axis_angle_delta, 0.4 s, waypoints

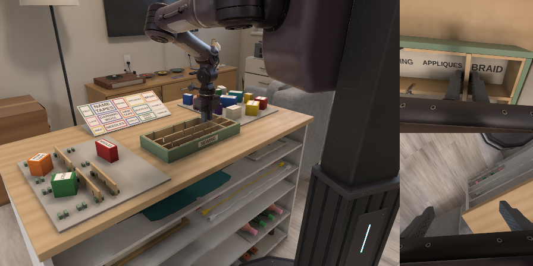R 394 -380 167, -1 0 -100, 0 100 0, 110. L 515 133 26, -1 1 -100, 41 -91 -1, 16. Base. Camera -489 490 467, 87 -28 -41, -31 -95 0

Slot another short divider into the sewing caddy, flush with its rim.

right position: 0.0 0.1 0.1
left position: -0.1 0.0 0.6; rotation: -0.76 -0.64 -0.11 0.7
base: 0.0 0.0 0.0
